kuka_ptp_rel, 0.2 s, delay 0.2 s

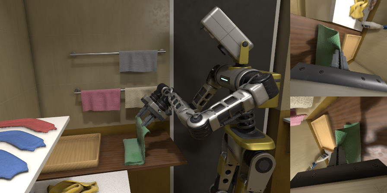R joints 28 13 -20 112 11 -89 -73, 546 -149 188, 70 10 -71, -70 -10 -70, 3. L joints 61 12 -72 100 17 -100 -12, 522 12 190, 70 10 -71, 70 10 71, 3. Torso joints 486. Base. Camera 536 1012 571, -2 -97 -23, -100 3 -3

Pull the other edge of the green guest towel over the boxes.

R: PTP_REL {A1 3.74, A2 -1.36, A3 -0.79, A4 -6.90, A5 -0.20, A6 2.47, A7 -0.79}
R: GRIP(0.0)
L: PTP_REL {A1 0.99, A2 -0.28, A3 0.73, A4 -5.31, A5 0.87, A6 4.46, A7 -2.70}
L: GRIP(0.1)
